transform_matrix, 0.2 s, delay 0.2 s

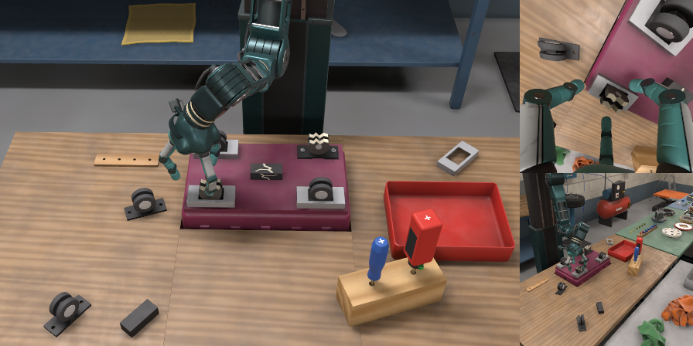R 420 -126 117, 0 0 -100, -11 99 0, 78, tips 0 -47 152, 41 24 152, -41 24 152. Base. Camera 1345 131 1096, -69 -10 -72, -13 99 -1
matrix: -0.994 -0.110 0.002 0.420 -0.110 0.994 0.004 -0.126 -0.003 0.004 -1.000 0.117; gripper: 0.078; thumb: 0.000 -0.047 0.152; index: 0.041 0.024 0.152; middle: -0.041 0.024 0.152
base: 0.000 0.000 0.000

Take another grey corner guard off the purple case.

matrix: -0.995 -0.104 0.002 0.428 -0.104 0.995 -0.001 -0.121 -0.002 -0.001 -1.000 0.075; gripper: 0.064; thumb: 0.000 -0.039 0.152; index: 0.035 0.021 0.152; middle: -0.035 0.021 0.152
